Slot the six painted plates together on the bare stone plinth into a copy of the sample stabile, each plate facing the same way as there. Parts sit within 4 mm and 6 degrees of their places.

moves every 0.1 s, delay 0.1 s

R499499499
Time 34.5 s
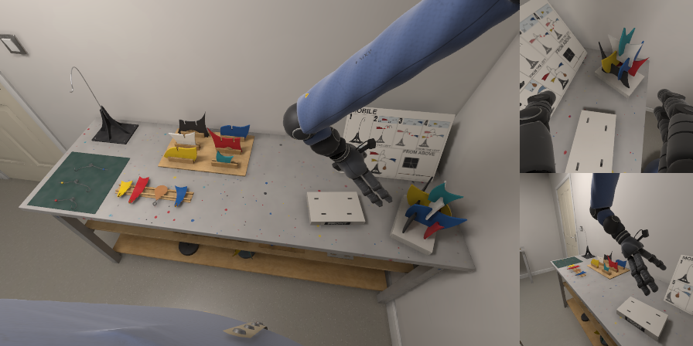C551 R590658379573568510510504401152t500408677i515590678m485590678e583512345 E525551

B500502500
B499507501
R497498500 B499513502
B498520502
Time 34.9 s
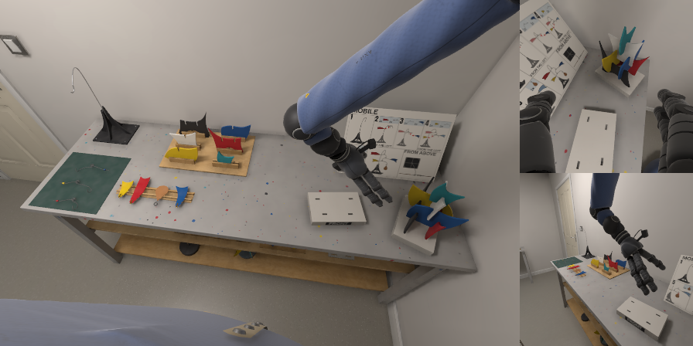C551 R590659379572568510510504401152t500408677i515590678m485590678e582512345 E525551

B498527503
B497534504
B496540504
B496546505
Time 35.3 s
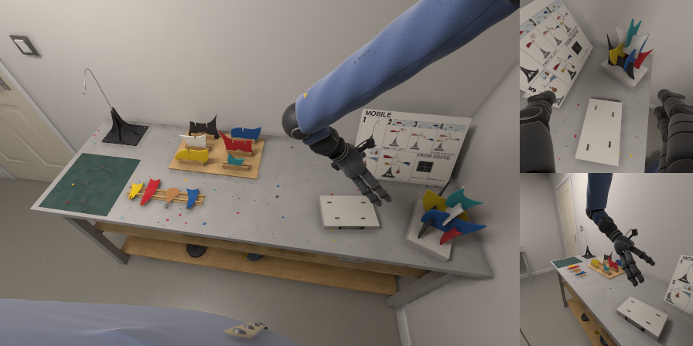C551 R589658379573568510510504401152t500408677i515590678m485590678e584512344 E525551

B496551506
B495556506
B494560506
B494565507
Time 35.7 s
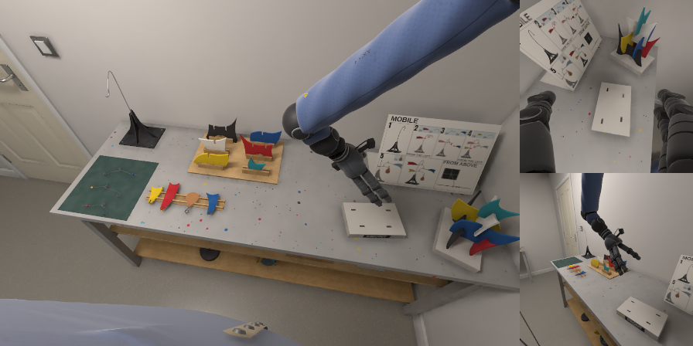C551 R589658379573568510510504401152t500408677i515590678m485590678e585512344 E525551

B494568508
B494570508
B494572508
R500499499 B493574508
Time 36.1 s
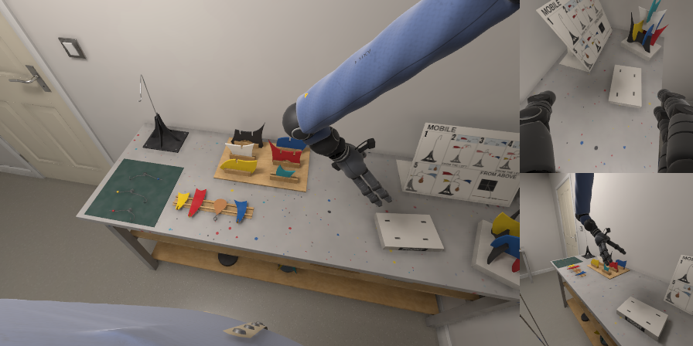C551 R590658379573568510510504401152t500408677i515590678m485590678e586512343 E525551

B493573509
B493574509
B493573508
B493570508
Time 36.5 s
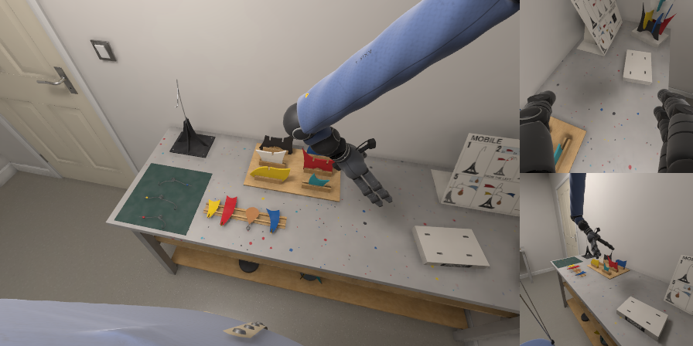C551 R590658379573568509510504401152t500408677i515590678m485590678e587512343 E525551

B494568508
B494565507
B495562507
B495559507
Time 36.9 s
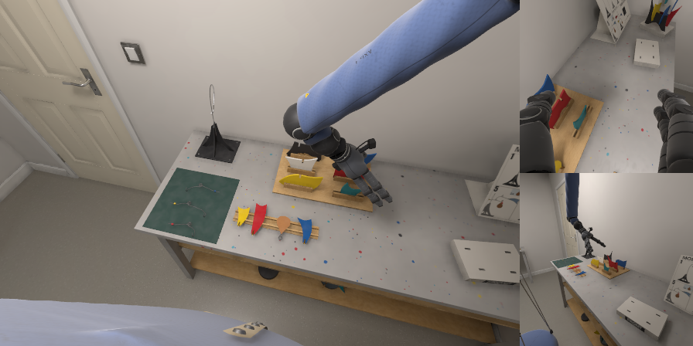C551 R590658379573568509510504401152t500408677i515590678m485590678e587512343 E525551

B495553506
B495548505
B496542504
B497537504
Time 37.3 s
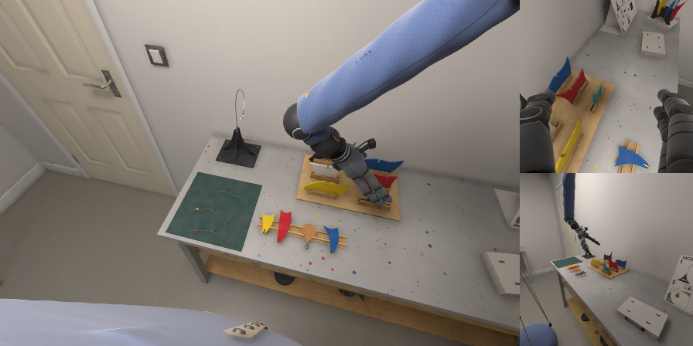C551 R590658379573568509510503401152t500408677i515590678m485590678e586512343 E525551

B498531504
B498524503
B498516502
B499509501
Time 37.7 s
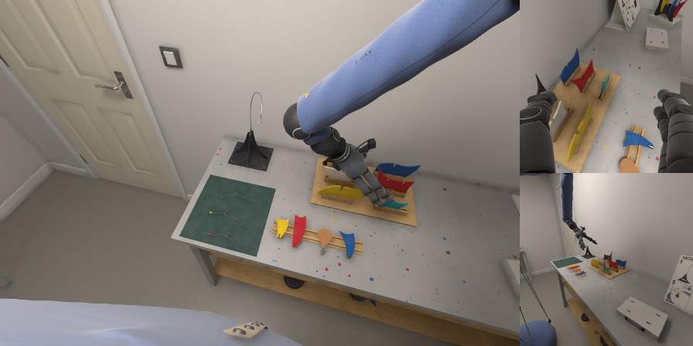C551 R590658379573568509510503401152t500408677i515590678m485590678e585512344 E525551

hold
hold
hold
hold
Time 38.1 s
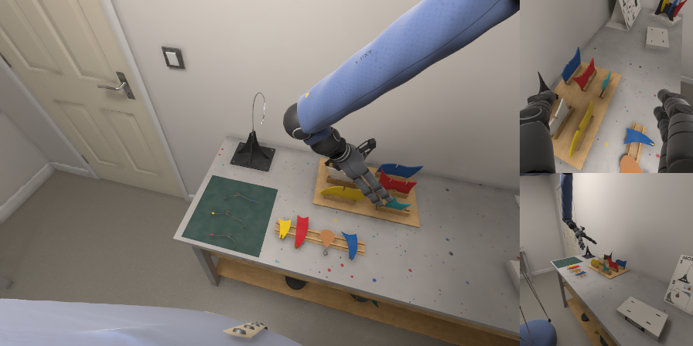C551 R590658379573568509510504401152t500408677i515590678m485590678e583512345 E525551

hold
hold
E495499
E474495
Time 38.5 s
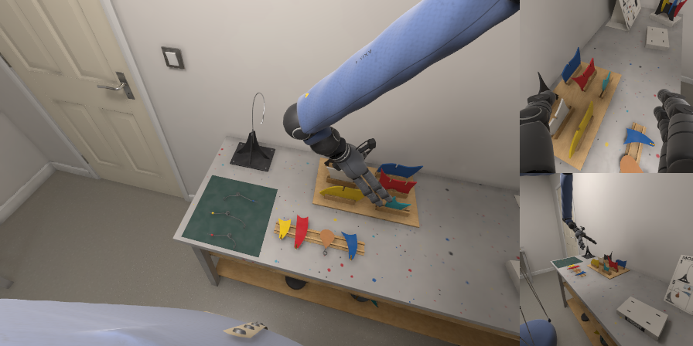C551 R590658379573568510510504401152t500408677i515590678m485590678e583512345 E525551

E441489
E408482
E385478
E381477
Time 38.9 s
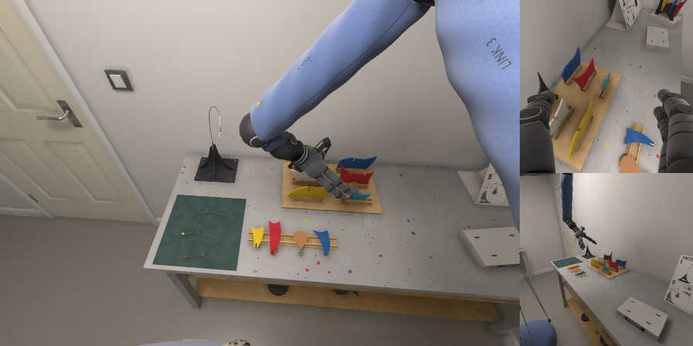C548 R551659396568568527534504406152t500408677i515590678m485590678e553513361 E511548

E396480
E429486
hold
hold
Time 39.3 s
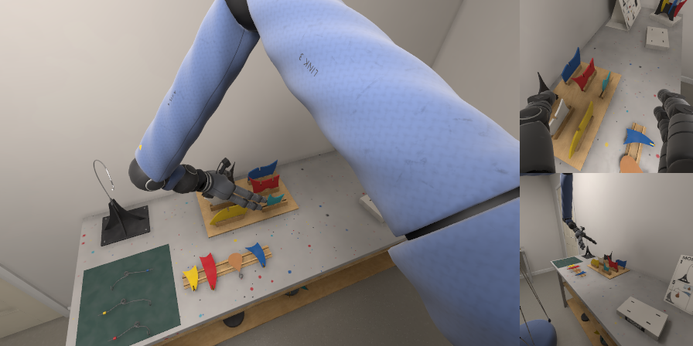C543 R481660401551568552569504428152t500408677i515590678m485590678e497514370 E487543

hold
hold
hold
hold
R495499506498501503500t500501500i500499500m500499500
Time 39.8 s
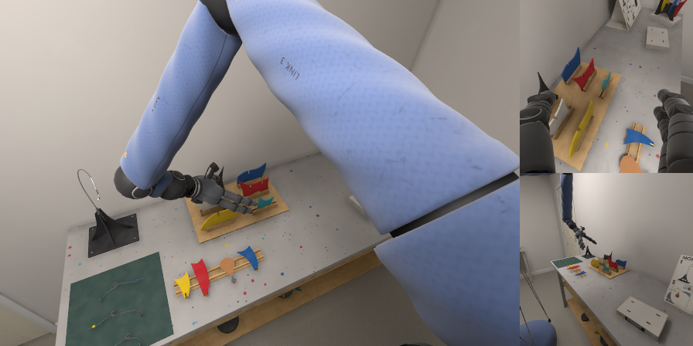C543 R476661401550568554571504430152t500408677i515590678m485590678e493514370 E485543

R489499514495502506500t500510500i500490500m500490500
R482493525489504510500t500512500i500488500m500488500
R476488533484507515500t500511499i500489499m500489499
R470495542487508517500t500508499i500490499m500490499
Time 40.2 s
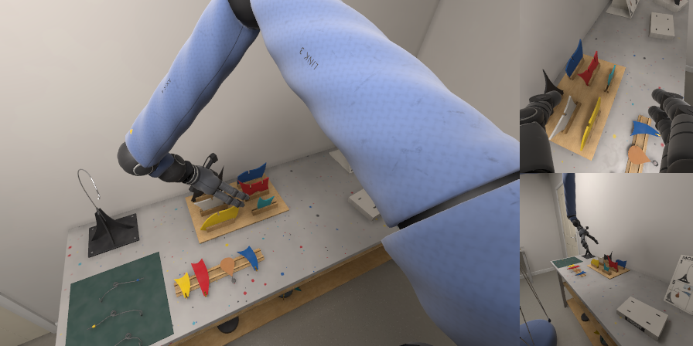C543 R470660408544578544567503426138t500419677i515579679m485579679e501513373 E485543

R467510546491508517500t500507500i500489500m500489500e528519516
R464524544495507516500t500506500i500488500m500488500e513531513
R463529541499506515500t500506500i500488500m500488500
R464536539501506514500t500507500i500488500m500488500
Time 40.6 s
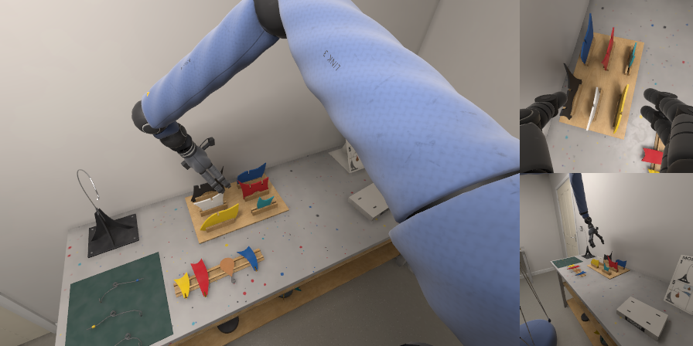C543 R455665426529591528557507418116t500427677i515566678m485566678e512518379 E485543

R468539537502506513500t500508500i500488500m500488500
R474541531503507511500t500508500i500488500m500488500e504561510
R481538525503507509500t500509500i500488500m500488500e511567510
R488531518503505507500t500509500i500488500m500488500e512558508
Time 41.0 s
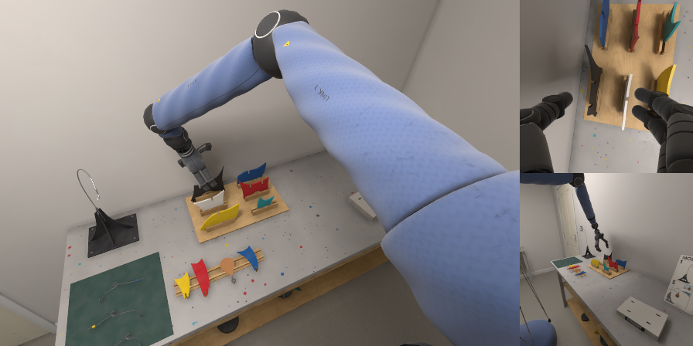C543 R443682441518595527546516413093t500437677i515552678m485552678e512538383 E485543

R493521511502503505500t500510500i500488500m500488500e507541504
R496509503t500510500i500488500m500488500e503524502
R498503499t500510500i500488500m500488500
Rt500512500i500489500m500489500
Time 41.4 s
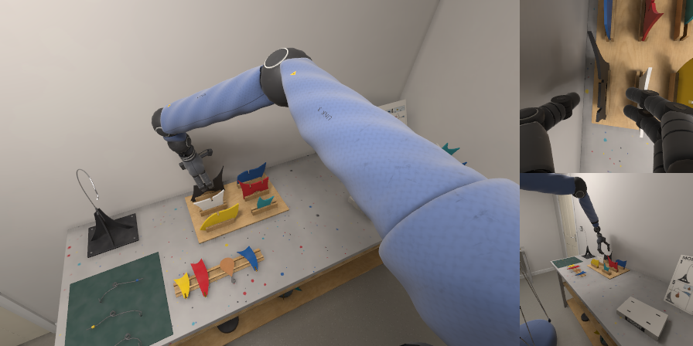C543 R440690445514595528542520411067t500448677i515537678m485537678e516555384 E485543

R500499498501500500500t500512500i500495500m500495500
Rt500512500i500496500m500496500
Rt500512500
Rt500503499i500496499m500496499
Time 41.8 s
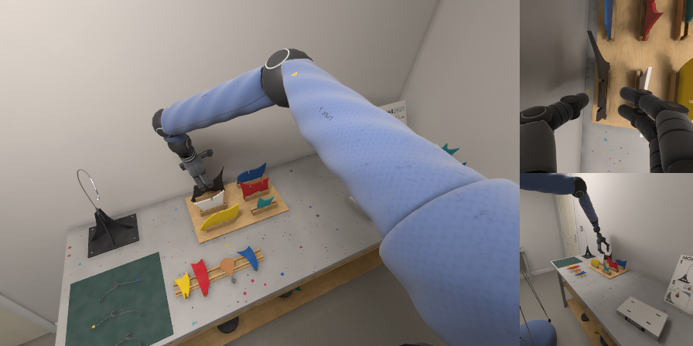C543 R440690446513595528542521411044t500463677i515529678m485529678e516555385 E485543

Rt500509497i500491498m500491498
Rt500503500i500499500m500499500
Rt500510498i500496499m500496499
Rt500500501i500505501m500505501
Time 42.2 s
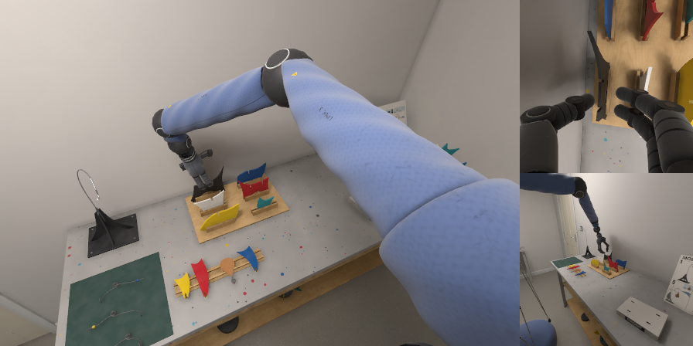C543 R440690446513595529542521411031t500470676i515524677m485524677e516555385 E485543

hold
hold
Rt500498501
hold
R498498497
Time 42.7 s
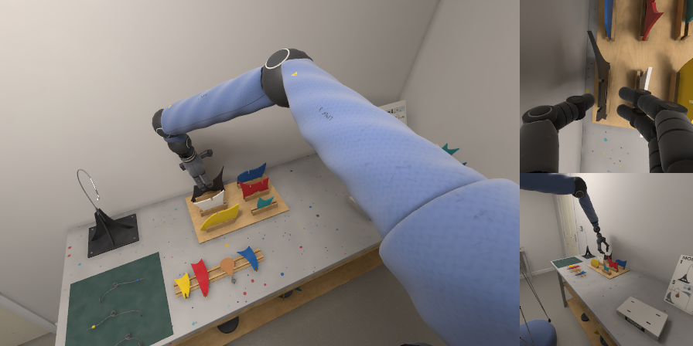C543 R440690446513595528542521411036t500470676i515528678m485528678e516555385 E485543

hold
hold
hold
R497501506
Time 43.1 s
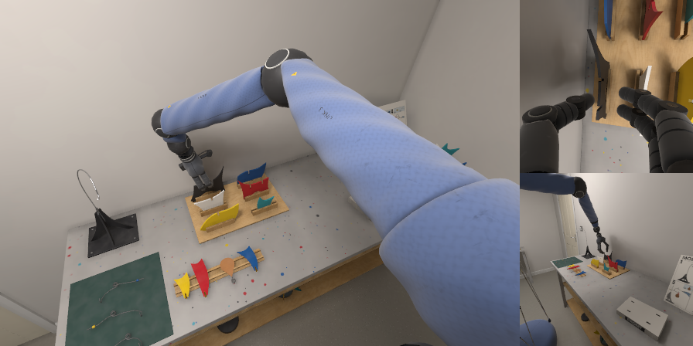C543 R440690445513595529542521411036t500470677i515528678m485528678e516555385 E485543

R495505512500501499500
R494506512
R495504508
R498501504
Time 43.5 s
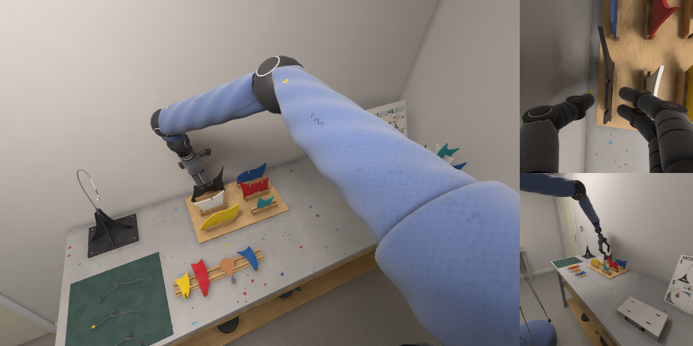C543 R438692450515595528541520411036t500470677i515528678m485528678e512558383 E485543

hold
hold
hold
R499505499498500499500t500504500i500496500m500496500
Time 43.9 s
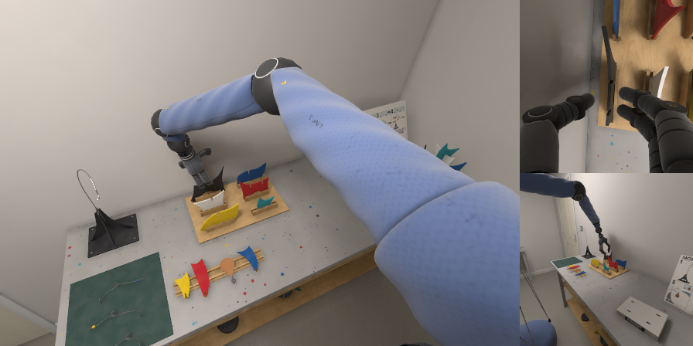C543 R438692451514595528541520411036t500470677i515528678m485528678e511559383 E485543

R499513500496500498500t500505500
R499518500495500497500t500505500i500496500m500496500
R500518501495500497500t500505500i500496500m500496500
R499519500494500497500t500505500i500496500m500496500
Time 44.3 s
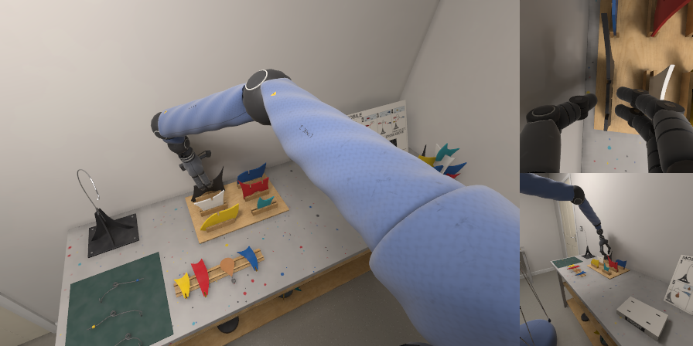C543 R438698451517596522542513410027t500475677i515524678m485524678e506564381 E485543

R500518500494500498500t500505500i500496500m500496500
R499519498495500497500t500505500i500496500m500496500
R501518499496500497500t500505500i500496500m500496500
R499515498496500498500t500505500i500496500m500496500
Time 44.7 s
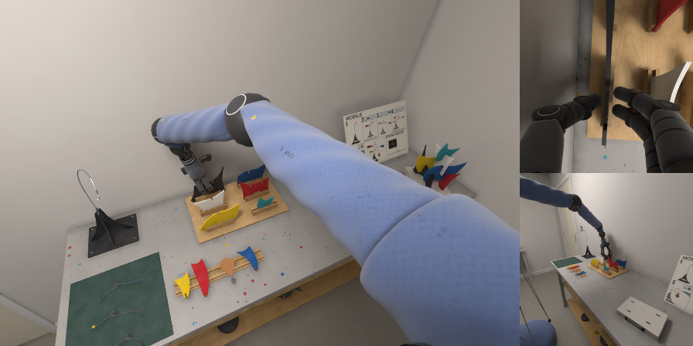C543 R438707452521597514542504409016t500481677i515520678m485520678e496575375 E485543

R500509499497500498500t500505500i500496500m500496500
R499504497t500505500i500496500m500496500
Rt500505500i500496500m500496500
Rt500505500i500496500m500496500
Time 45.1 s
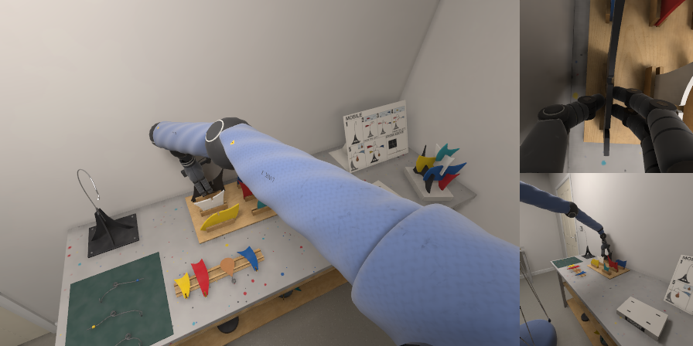C543 R438711452523597510542499409006t500487677i515515678m485515678e485585367 E485543

Rt500501500i500495500m500495500
Rt500505498i500497499m500497499
R502499497t500513493i500490495m500490495
Rt500522488i500485492m500485492
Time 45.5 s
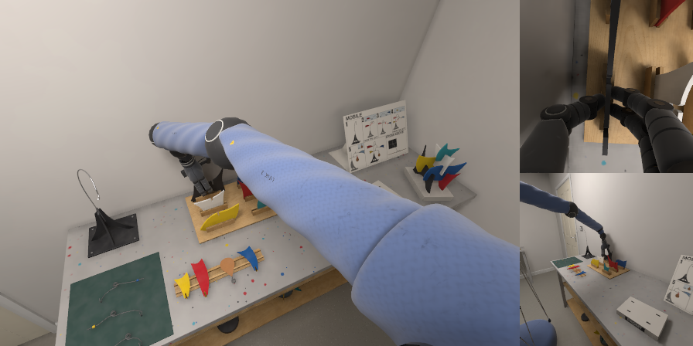C543 R437711452523597510542500409003t500488677i515513678m485513678e485585367 E485543

Rt500523487i500483492m500483492
Rt500522488
hold
R503497496
R504497495
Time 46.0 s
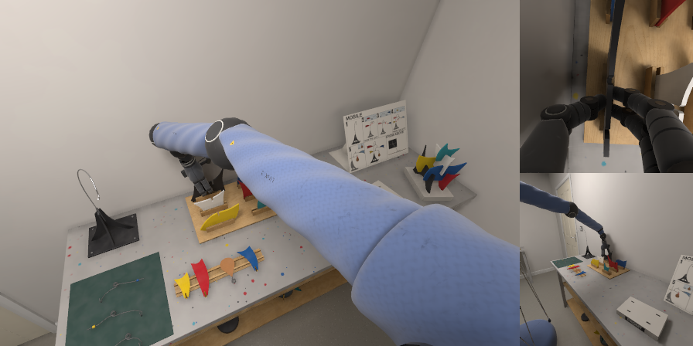C543 R438711452523597510542500409000t500490676i515513677m485513677e485585367 E485543

hold
hold
hold
R502489496
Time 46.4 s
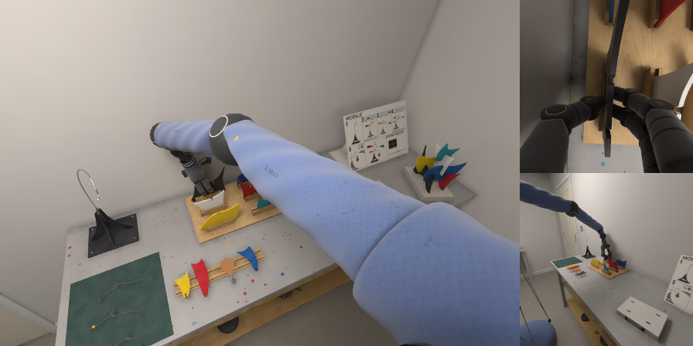C543 R438711452523597510542500409000t500490676i515513677m485512677e487583368 E485543

R502479496
R503471497
R502470496
R505468495500500500500
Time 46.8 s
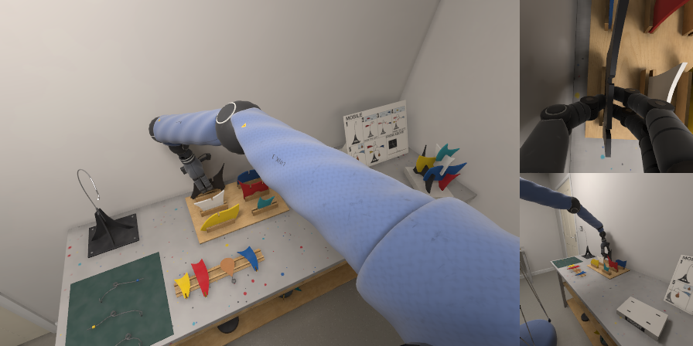C543 R439704451523597511542500409000t500490676i515513677m485513677e492576372 E485543

R507467492
R516461491500499501500
R524455490500499501500e542460519
R539453491501500501500
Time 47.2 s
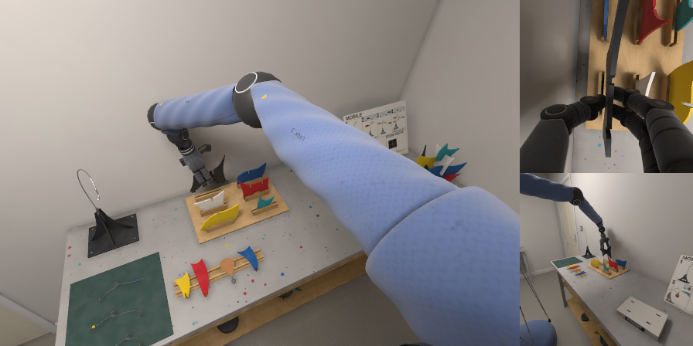C543 R442690449522597512543501410000t500490676i515513677m485513677e504562380 E485543

R550457491501500501500
R559466493501499501500
R564475495501499501500e566475510
R567484496501499501500e567481506
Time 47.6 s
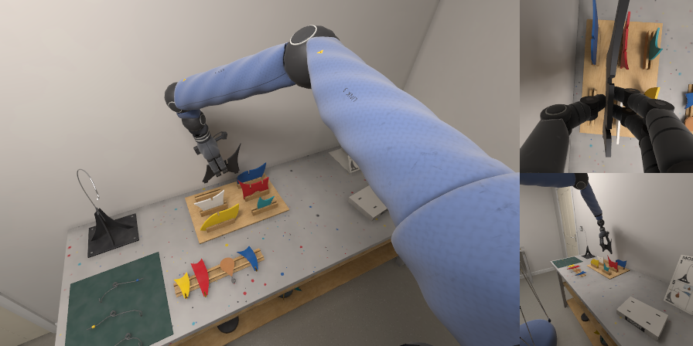C543 R461673446520597515544505410000t500490676i515513677m485513677e532543388 E485543

R568489498501499501500e568485502
R569495498501499501500e567492499
R569497499502499501500e566495496
R568502499502499501500e564498493
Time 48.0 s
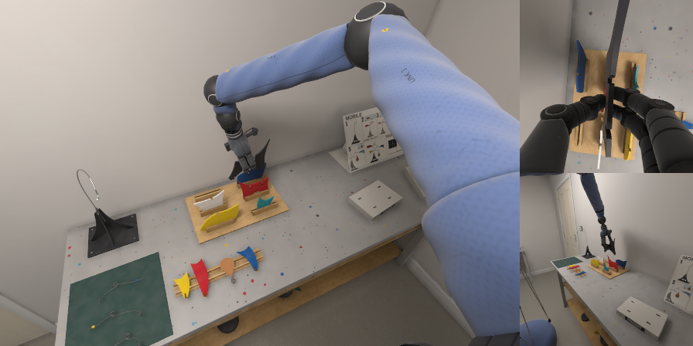C543 R490669445518597518545509411000t500490676i515513677m485513677e562535389 E485543

R569503500502499501500e564501490
R567505500502499501500e563503487
R567507501503498501500e562504484
R567509501503498501500e561504481
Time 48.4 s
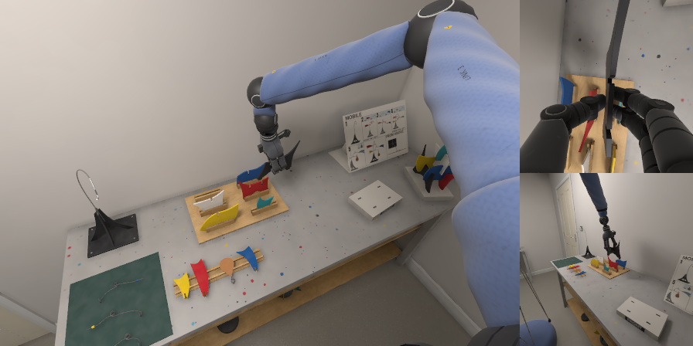C543 R518670446515596522547513413000t500490676i515513677m485513677e589534385 E485543

R567510501503499502500e559507479
R568511501503499502500e559509476
R567511502503498501500e556510474
R567511501503498501500e552510473
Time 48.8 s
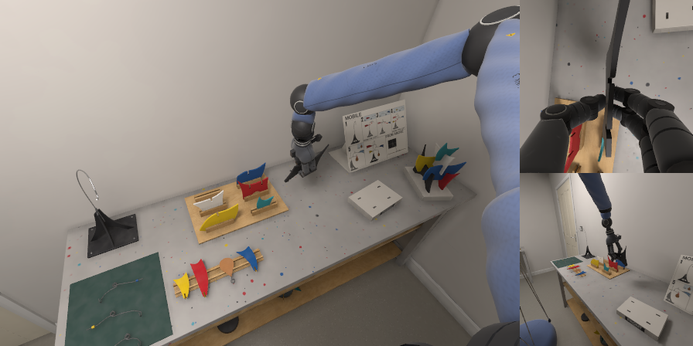C543 R547676448512596527548518414000t500490676i515513677m485513677e614536376 E485543

R567511501503499501500e551510470
R567512501503499502500e549513469
R566513501503499501500e546516468
R565514501503499501500e548529464
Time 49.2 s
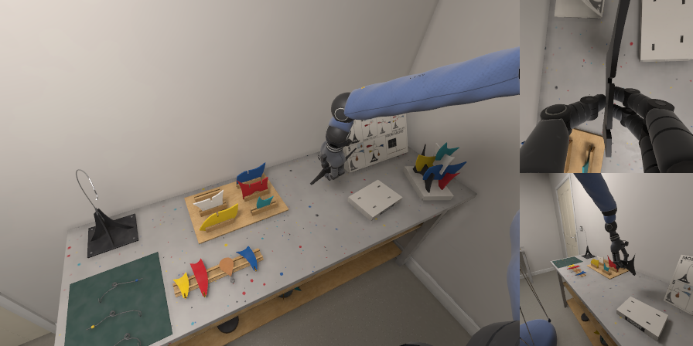C543 R574681449509595530550522416000t500490676i515513677m485513677e636539364 E485543

R564515501503499501500e547536461
R565515501503499501500
R565516501503499501500
R562517501503499501500
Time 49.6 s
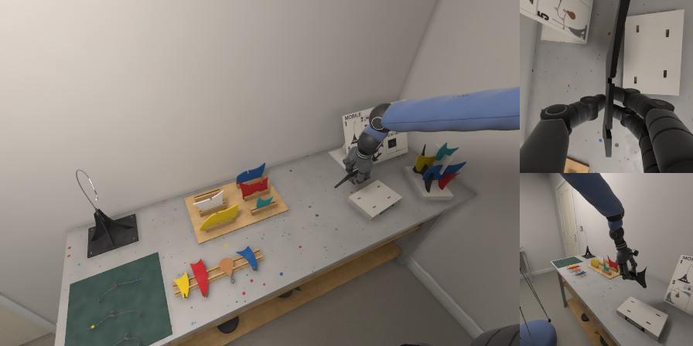C543 R602688451507594534551526418000t500490676i515513677m485513677e654550349 E485543

R555518501
R543518500502499501500
R532519500e508518489
R518516499e502514497
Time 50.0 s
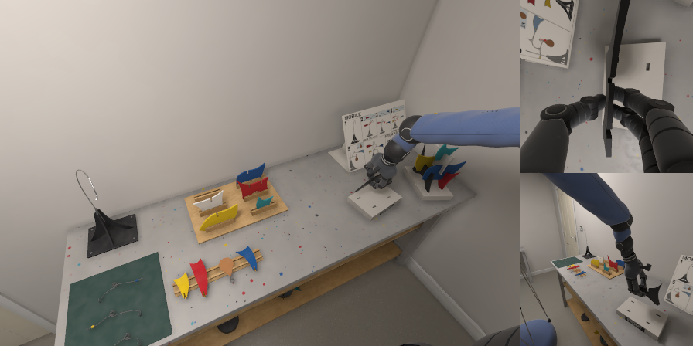C543 R625697452505593536552528419000t500490676i515513677m485513677e662555339 E485543

R507512498
R499505499
hold
hold
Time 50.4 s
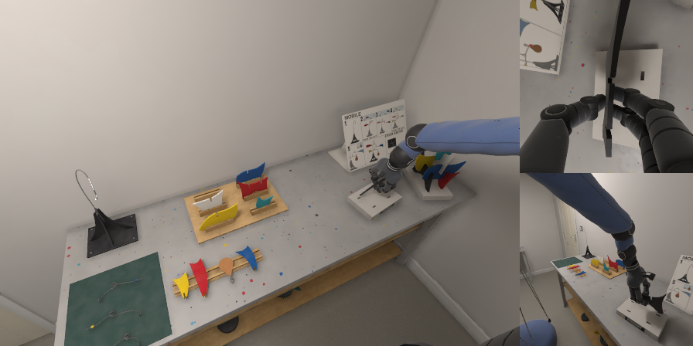C543 R630702452505593537552529420000t500490676i515513677m485513677e663558338 E485543

R499498498501500500500
R499498499t500521489i500483492
hold
hold
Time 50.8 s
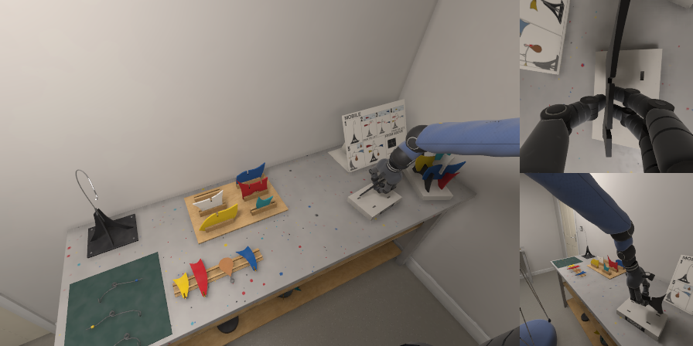C543 R630703452505593537552530420000t500490676i515513677m485513677e663559338 E485543

hold
hold
R497498500
R497498501
hold
